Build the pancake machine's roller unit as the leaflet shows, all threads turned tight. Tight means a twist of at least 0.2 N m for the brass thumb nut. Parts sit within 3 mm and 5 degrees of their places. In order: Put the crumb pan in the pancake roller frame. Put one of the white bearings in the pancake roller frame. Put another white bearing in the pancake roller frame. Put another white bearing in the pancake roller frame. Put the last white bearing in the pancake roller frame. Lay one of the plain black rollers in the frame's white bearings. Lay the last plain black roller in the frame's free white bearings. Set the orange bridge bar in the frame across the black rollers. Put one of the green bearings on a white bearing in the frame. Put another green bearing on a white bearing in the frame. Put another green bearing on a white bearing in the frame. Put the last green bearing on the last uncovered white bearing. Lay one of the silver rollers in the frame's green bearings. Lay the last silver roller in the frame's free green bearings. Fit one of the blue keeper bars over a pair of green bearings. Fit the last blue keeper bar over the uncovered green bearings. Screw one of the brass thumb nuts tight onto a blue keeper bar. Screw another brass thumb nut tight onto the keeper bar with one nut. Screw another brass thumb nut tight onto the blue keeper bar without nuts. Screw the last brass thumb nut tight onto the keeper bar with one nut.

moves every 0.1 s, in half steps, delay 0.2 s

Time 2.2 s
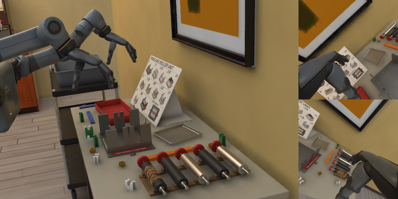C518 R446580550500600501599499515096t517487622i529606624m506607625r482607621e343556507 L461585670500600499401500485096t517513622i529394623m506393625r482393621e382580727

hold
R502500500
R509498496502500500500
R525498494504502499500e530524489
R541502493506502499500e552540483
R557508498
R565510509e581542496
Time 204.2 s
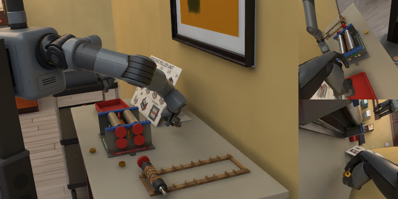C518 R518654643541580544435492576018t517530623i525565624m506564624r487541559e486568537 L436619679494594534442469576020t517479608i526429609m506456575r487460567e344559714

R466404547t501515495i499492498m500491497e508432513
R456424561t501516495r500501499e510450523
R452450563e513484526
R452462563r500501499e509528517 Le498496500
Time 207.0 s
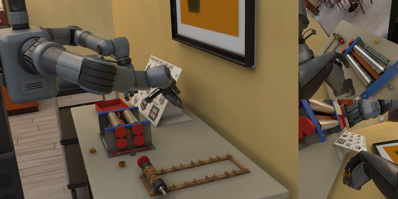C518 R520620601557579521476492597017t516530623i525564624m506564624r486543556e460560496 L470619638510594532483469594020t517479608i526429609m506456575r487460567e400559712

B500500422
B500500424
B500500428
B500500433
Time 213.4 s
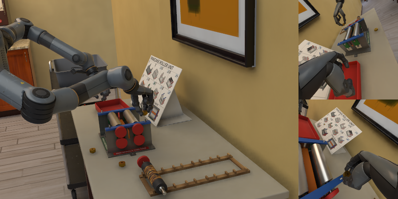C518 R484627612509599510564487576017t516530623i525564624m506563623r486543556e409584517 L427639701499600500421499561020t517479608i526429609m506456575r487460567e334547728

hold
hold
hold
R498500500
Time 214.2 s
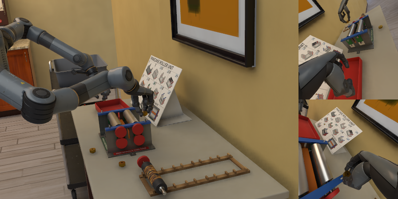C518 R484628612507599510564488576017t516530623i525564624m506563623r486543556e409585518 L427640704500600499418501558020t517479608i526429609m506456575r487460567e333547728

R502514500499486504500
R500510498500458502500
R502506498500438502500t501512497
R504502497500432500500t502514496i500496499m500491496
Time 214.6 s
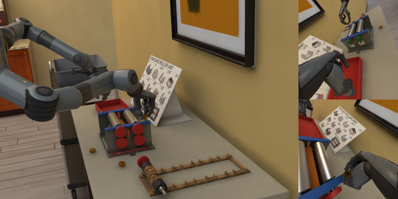C518 R484632612500600509558492581017t516530623i525564624m506563623r486543556e410584520 L427640704500600499418501558020t517479608i526429609m506456575r487460567e333547728

R500498500502446500500t502516495i500495499
R498496502502474500500i500494499m500490496
Rt501516495
Rt501513496i500495498m500492496
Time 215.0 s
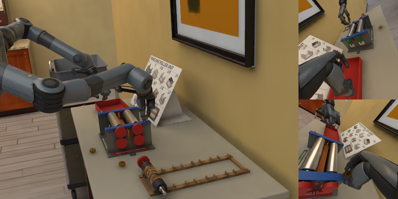C518 R484632612496599510519491598017t517531623i525564624m506563623r486543556e415580527 L427641704500600499418500558020t517479608i526429609m506456575r487460567e333547728

R500500498500500500500t500510497i500497499m500493497
R500500500i500497499
hold
R500502500
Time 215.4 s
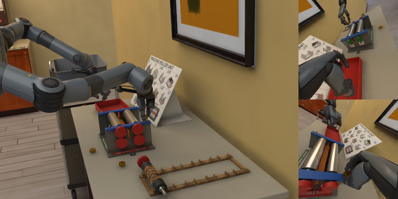C518 R484632612496599510518491598017t516530623i525564624m506563623r486543556e415579528 L427640704500600499418500558020t517479608i526429609m506456575r487460567e333547728

R500508498
R498510498500516500500
R498506500498544500500
R498502500498564500500e473524462
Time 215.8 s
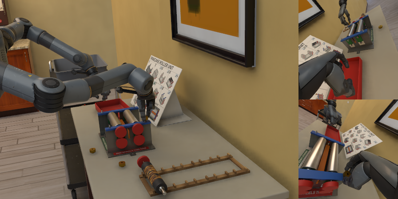C518 R484633612496599509520492598017t516530623i525564624m506563623r486543556e415580528 L427640704500600499418500558020t517479608i526429609m506456575r487460567e333547728

R496502501500576500500t501513496i500496499m500492497e467544473
R496500501500584498500t502516495i500495498m500491496
R496500503500588498500i500494499m500490496
R499500504500588498500
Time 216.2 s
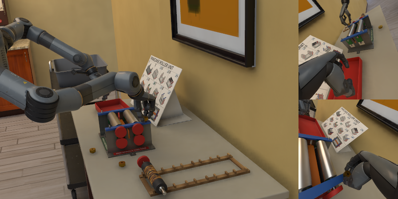C518 R484633612500600509565493576017t515531623i525564624m506564623r486543556e410585521 L427640704500600499418501558020t517479608i526429609m506456575r487460567e333547728

R498498502500580498500
R498498502500562498500
R500498502500532500500
R500498500500510500500
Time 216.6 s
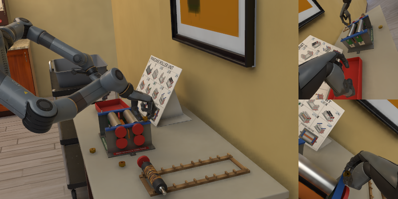C518 R484633612507600507596492525017t516531623i525564625m506564623r486543556e406595526 L427640704500600499418500558020t517479608i526429609m506456575r487460567e333547728

hold
hold
R498498500496500501500t502510498i500497499m500494498
R500498502494500499500t500502500i500499500m500499500
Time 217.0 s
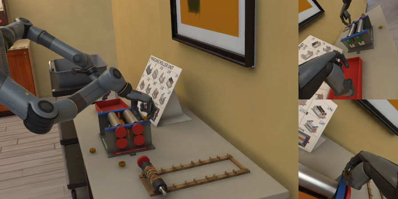C518 R484633612507599507598491516017t516531623i525564625m506563623r486543556e405597529 L427640704500600499418500558020t517479608i526429609m506456575r487460567e333547728

R511498502492500499500t500499500i500501500m500501500
R521498504494498499500t500499500i500502500m500502500
R523498516496494499500t500500499i500503500m500503500
R521500529498488498500t500503499i500503500m500503500
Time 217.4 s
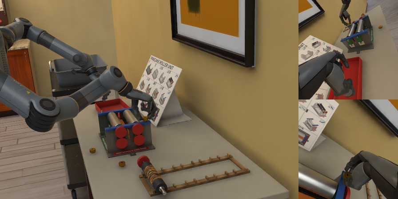C518 R485633613508600503598492517022t515525624i525564625m506564624r486543556e406596531 L427640704500600499418501558020t517479608i526429609m506456575r487460567e333547728

R529502527500484500500t502503499i501506500m500506500r500499503
R537502514500486500500r500499505
R536502496500486500500t501506499m500504501r500499505
R530502476500484500500t500505499r500499506
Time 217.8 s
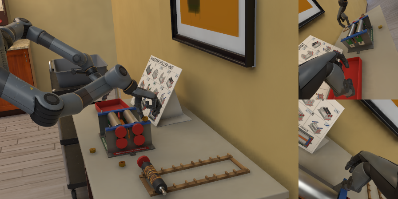C518 R490633618508600502596492526035t517518624i526570625m506569624r487542558e409594536 L427640705500600499418501558020t517479608i526429609m506456575r487460567e333547728

R516502463500484500500t499504499r500499505 L501498496
R499502460500486500500t497501499r500499504
R482502467500484500500t496497500
R468504481500484500500t497494501r500500501
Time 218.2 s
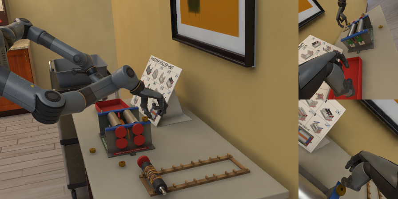C518 R495633614508600503593492536028t520528622i526572625m506572625r487541565e411592535 L427641704500600499418501558020t517479608i526429609m506456575r487460567e333547728

R462504501500484500500t498491502r500500501
R463504521500484502500t500490502 L496500501
R474504537500484502500t502491502e505494505 L496500503
R490502544502484500500t504496501
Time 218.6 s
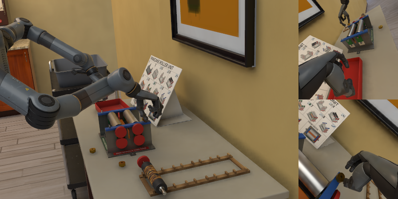C518 R489633611508600503588492547031t513524623i526572625m506572625r487540566e408592527 L428640704500600499418500558020t517479608i526429609m506456575r487460567e333547728

R509500541502484500500t505501501
R524500530500484502500t505506500
R532500509500486500500t503509500
R535500490500486500500t500511499
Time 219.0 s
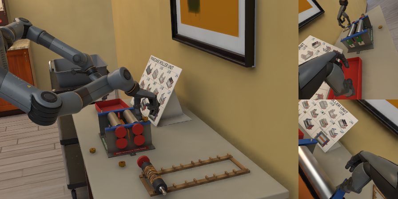C518 R488633619507600505582492557044t517512624i526572625m506572625r487540567e410591530 L427640704500600499418501558020t517479608i526429609m506456575r487460567e333547728

R526502473500484500500t498509499
R513502461500484500500t496505499 L501498496
R495502460500486500500t495500499 L503498495
R478504465500486500500t495495500
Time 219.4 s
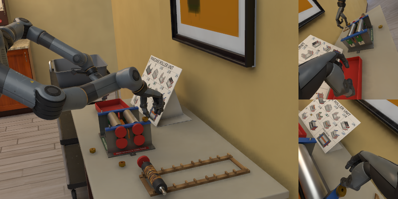C518 R493633618506600505574492566029t521527623i526572625m506572625r487540567e413587532 L427641705500600499418501557020t517479608i526429609m506456575r487460567e333547728

R465504484500484500500t496491501
R458504503500484502500t498487502
R463504523500484502500t502487502 L496500501
R472504539500482502500t505491502 L494500503
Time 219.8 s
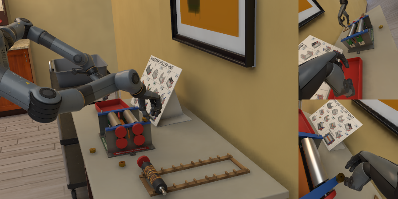C518 R489633613506600506567491574027t512529622i526572625m506572625r487540567e411586525 L428640704500600499418500558020t517479608i526429609m506456575r487460567e333547728

R494502544500484500500t506497501
R511502541500484500500t505503501
R527500526502484500500t503507500 L500502502
R536500506502484500500t501511500
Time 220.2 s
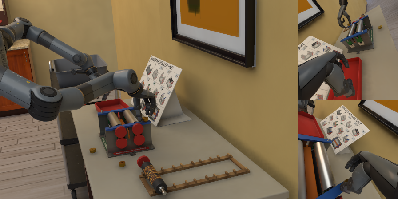C518 R485633619505600506558492581045t517511624i526572625m506572625r487540567e412586527 L427640704500600499418501558020t517479608i526429609m506456575r487460567e333547728

R533502482500486500500t497510499 L504500499
R525502467500486500500t495507499
R507504458500484500500t494502500 L503498493
R488502457500484500500t494497500 L501498494
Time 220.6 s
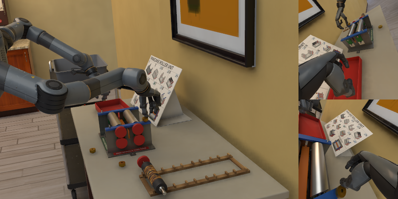C518 R491633621504600507548492587030t522525623i526572625m506572625r487540567e415583533 L427641705500600499418501557020t517479608i526429609m506456575r487460567e333547728

R472504468500484500500t496492501
R461504487500484502500t499488502 L500498498
R457504508500484502500t502487502 L498498500
R462504527500484502500t506491501
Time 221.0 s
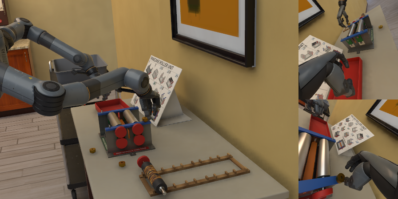C518 R489633614504600508537491592027t511529622i526572625m506572625r487540567e414582528 L428641704500600499418500558020t517479608i526429609m506456575r487460567e333547728

R481502540500484502500t506497501 L495500505
R499500543500484502500t506502500
R518500533500484500500t503506500 L501502504
R530500519500484500500t500510499
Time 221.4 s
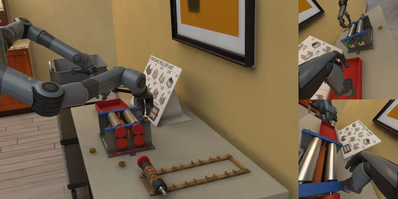C518 R483634619502600508526492596044t517511624i526572625m506572625r487540567e414583528 L427640704500600499418500558020t517479608i526429609m506456575r487460567e333547728

R536500496500486500500t496511499
R535502478500486498500t494507499 L504502497
R518504466500484500500t493502500
R499504458500484500500t494497501 L503498495
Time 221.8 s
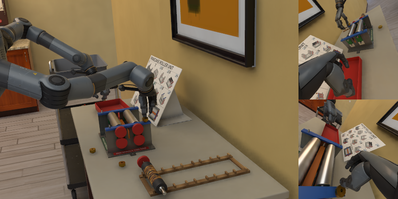C518 R488633623501600508515492598030t522525623i526572625m506572625r487540567e417581538 L427640705500600499418501557020t517479608i526429609m506456575r487460567e333547728

R481502461500484500500t495494501 L501498496
R467502471500484500500t499490502e494502467
R458504491500484502500t503488502e494502475
R455506510500484502500t507491502
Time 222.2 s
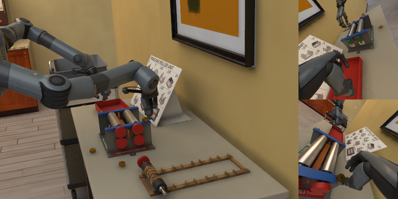C518 R488633616501600509503491600026t510529622i526572625m506572625r487540567e417580537 L428641704500600499418500558020t517479608i526429609m506456575r487460567e333547728

R469502530500484502500t508498501 L496498503
R487500541500484502500t506502500 L497500505
R507500539500484500500t504505499
R522500531500484500500t500508499 L501502504
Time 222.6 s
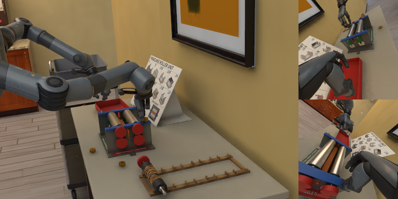C518 R480634618499600508492492599042t517513625i526572625m506572625r487540567e417580535 L427640704500600500418500558020t517479608i526429609m506456575r487460567e334547728

R533500513500484500500t496509499
R537498493502484500500t493508499 L504502499
R530502474500484500500t492501500
R514506463500484500500t492497500 L504500497
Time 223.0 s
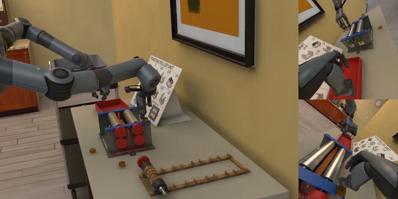C518 R484633623498600508480491598030t525525623i526572625m506572625r487540567e419577548 L427640705500600499418501557020t517479608i526429609m506456575r487460567e333547728

R496504456500484500500t492493501 L501498496
R480504455498486500500t494490502 L501496494
R483506460489492498500t499486503
R491510463483498495500t503482504
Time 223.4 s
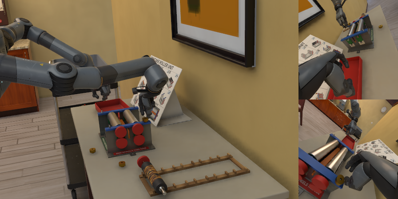C518 R486633618497600508469491595022t511533621i526572625m506572625r487540567e420574553 L427641705500600499418501557020t517479608i526429609m506456575r487460567e333547728

R496514468487500496500t508479504 L499498494
Rt510481503
R502506498t506496501 L502500498
R499502508t502505500 L499500506
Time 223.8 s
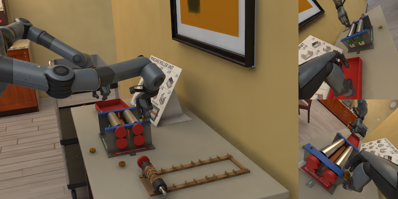C518 R484634611500600500466500594038t513517624i526572625m506572625r487540567e420575547 L427640704500600499418501558020t517479608i526429609m506456575r487460567e333547728

Rt500507499
R499498504t500505499 L495500505500498500500
R500498500
Rt500501500
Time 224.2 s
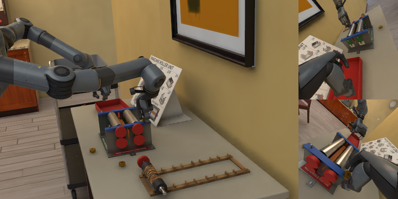C518 R484635612500600500467500594036t517520624i526572625m506572625r487540567e420575547 L428641705500600499418501558020t517479608i526429609m506456575r487460567e333547728

R499500496 L503500495
L502500498
Rt500505500i499494500m500494500
Rt500510500i499489500m500489500
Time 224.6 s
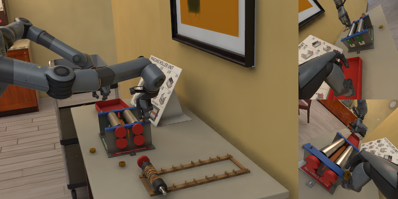C518 R484635612500600500466500594034t517521624i526572625m506572625r487540567e420575547 L427641704500600499418500557020t517479608i526429609m506456575r487460567e333547728

R498500500t500512500i499488500m500488500
Rt500502500i499494500m500495500
Rt500502499i500499499
Rt502518494i499492497m500493496r500500498
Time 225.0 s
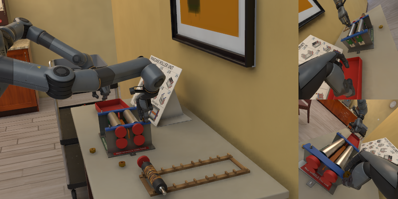C518 R484635612500600500466500594019t517527624i525562625m506562625r487540567e420575547 L427640704500600499418500557020t517479608i526429609m506456575r487460567e333547728

Rt504534487i499484494m500486493r500500497
Rt506543479i498479491m500481490r500500497
R500498502500510500500r500500497
R501498504498528500500t507541480i498479491m500481490r500500497
R499498504500546500500r500500497e491514439
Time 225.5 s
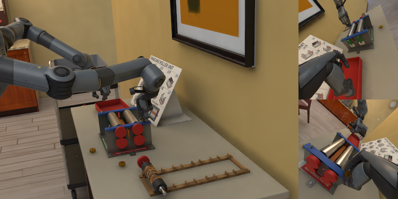C518 R484635612500600500466500594016t516529623i525561624m506561624r487540564e420575547 L427640704500600499418500557020t517479608i526429609m506456575r487460567e333547728

R501498504500556500500r500500497
R501498504500560500500
R504498501500562498500t508539481i499483493r500501497
R506498501500564498500
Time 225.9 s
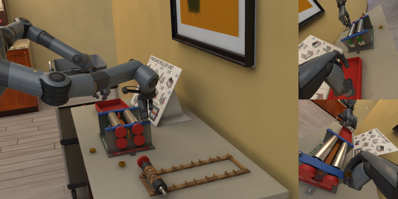C518 R484635612499600499496501600015t515529623i525558624m506562624r487540560e418578536 L427640704500600499418500557020t517479608i526429609m506456575r487460567e333547728

R506498501502562498500t508538483i499486494
R506498499502558498500t508537483m500481491r500501499
R506498497500554498500t509537484i499488495 L504500499
R508498497500540498500t510536484r500501499
